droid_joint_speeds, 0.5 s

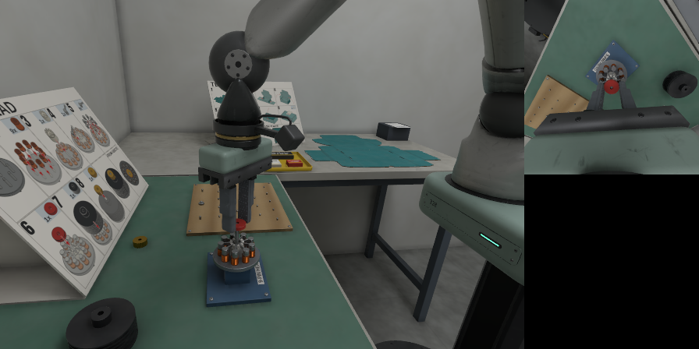R joints -25 37 -22 101 18 45 37, 563 79 910, 0 0 -100, 68 73 0, 27. Torso joints 530. Base. Camera 588 476 1133, -14 -93 -35, -99 14 4

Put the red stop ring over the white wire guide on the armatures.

[0.03, 0.08, 0.04, 0.01, 0.03, -0.09, -0.03, 0.80, 0.000, 0.000, 0.000, 0.000]
